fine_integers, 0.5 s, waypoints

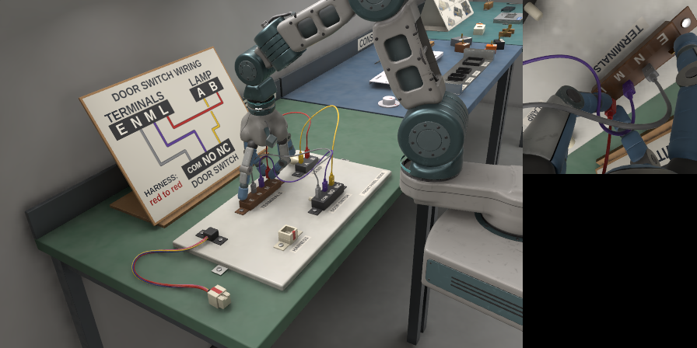R 562 153 58, 6 -8 -99, 98 17 4, 2, tips 0 -10 156, 100 0 154, 0 11 156, -98 0 155. Base. Camera -186 862 601, 65 -60 -47, -70 -71 -8
56202,15345,5776,19607,23243,-396,179,0,-970,15605,10020,0,15450,0,1110,15639,-9804,0,15537,0,0,0

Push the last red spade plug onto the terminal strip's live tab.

56202,15345,4776,19604,23210,-449,0,0,622,14668,9749,0,15583,0,-1332,14061,-9863,0,15496,-1,0,0
